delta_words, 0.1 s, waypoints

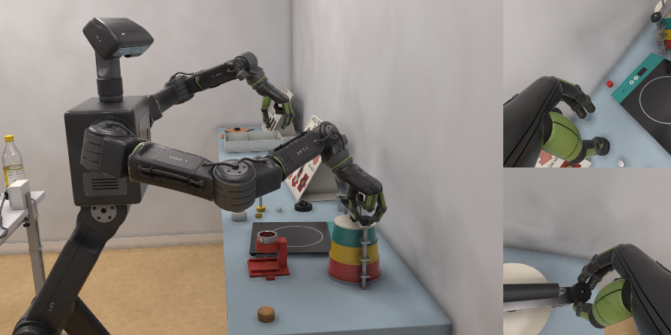R 268 469 1256, 0 100 1, 91 0 -42, 21, tips 14 28 124, 24 66 125, 6 64 125, -9 40 59, -21 40 54. L 72 323 1744, 0 100 1, -96 0 28, 35, tips 15 -22 125, 24 -71 125, 6 -71 125, -10 -41 66, -21 -39 59. Base. Camera 664, -1 26 97, 100 3 0

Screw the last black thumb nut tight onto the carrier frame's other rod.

R away 1 cw 23 open 3t500498500i500503500m500503500r500500502l500499501 L tipaway 0 close 1t500501500i500501500r500500500l500500500 B500500500
